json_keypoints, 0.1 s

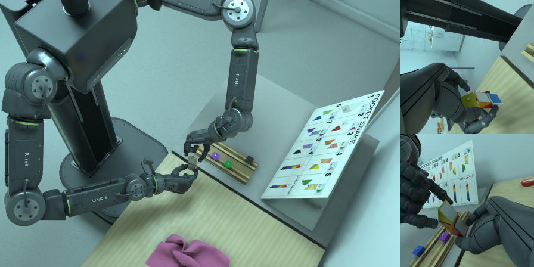R 450 -46 90, -1 88 -47, 100 5 8, 10, tips 13 23 104, 13 54 105, 5 38 53, -9 36 47, -18 35 43. L 442 -25 142, 13 -54 -83, 99 13 6, 20, tips 13 -17 104, 12 -62 105, 5 -36 59, -8 -34 52, -19 -34 46. Base. Camera 700 -488 1292, -22 41 -88, 83 55 5
{"right": {"points": [451.5, -152.3, 145.8, 435.4, -47.1, 88.6, 465.1, -45.5, 90.8], "thumb": [12.5, 23.2, 104.1], "index": [12.6, 53.8, 105.4], "middle": [5.4, 37.7, 52.7], "ring": [-8.7, 35.7, 46.7], "little": [-18.3, 35.2, 43.0]}, "left": {"points": [427.3, 39.4, 241.4, 462.1, -22.8, 142.8, 422.7, -28.1, 140.3], "thumb": [12.5, -16.6, 104.4], "index": [12.3, -62.5, 105.4], "middle": [5.5, -35.8, 58.7], "ring": [-8.4, -33.8, 51.7], "little": [-18.5, -33.5, 45.8]}, "base": [0.0, 0.0, 0.000]}

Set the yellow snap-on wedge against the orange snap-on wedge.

{"right": {"points": [451.4, -152.2, 146.0, 440.2, -46.7, 89.0, 460.1, -45.7, 90.5], "thumb": [13.5, 37.1, 100.1], "index": [14.8, 39.9, 100.6], "ring": [-9.0, 35.1, 47.0], "little": [-18.0, 35.2, 43.1]}, "left": {"points": [424.2, 49.0, 255.5, 459.6, -12.9, 156.8, 419.2, -18.7, 154.5], "thumb": [12.6, -15.7, 104.4], "index": [12.3, -62.5, 104.9], "middle": [5.5, -36.8, 61.6], "ring": [-8.4, -33.8, 53.6], "little": [-17.5, -32.6, 49.2]}, "base": [0.1, 0.2, 0.000]}
